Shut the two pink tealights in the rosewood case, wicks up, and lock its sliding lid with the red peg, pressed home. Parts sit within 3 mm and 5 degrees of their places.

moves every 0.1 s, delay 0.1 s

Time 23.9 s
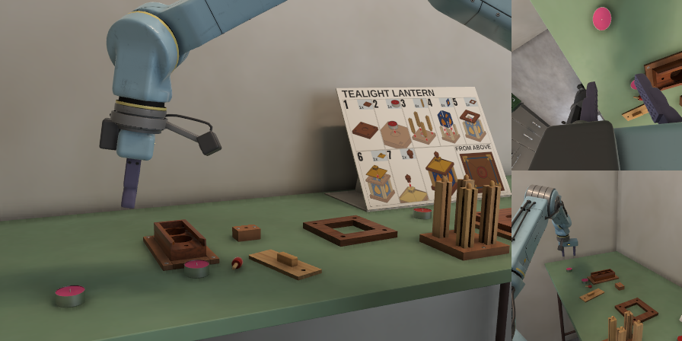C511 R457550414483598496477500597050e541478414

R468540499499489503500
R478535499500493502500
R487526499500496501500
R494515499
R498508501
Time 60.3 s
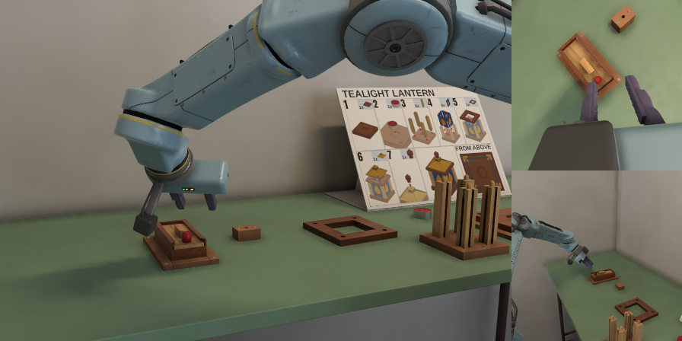C511 R475551451509571570599501487050e537487378

R499479493
R499489496
R500497499
R500499500
hold
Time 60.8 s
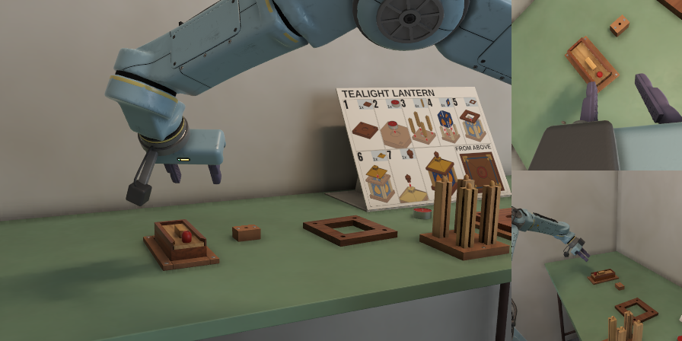C511 R474543448509571569599500487050e539483377

hold
hold
hold
hold
hold
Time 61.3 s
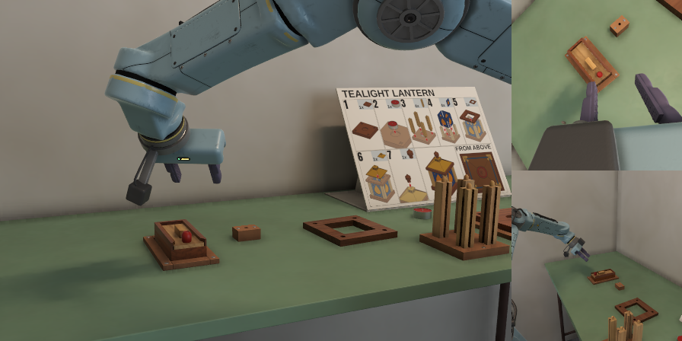C511 R474543448509571570599500487050e539483377

hold
hold
hold
hold
hold
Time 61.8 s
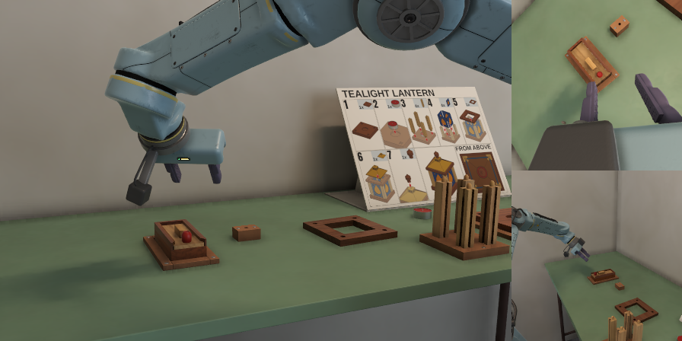C511 R474544448509571570599500487050e539483377

done
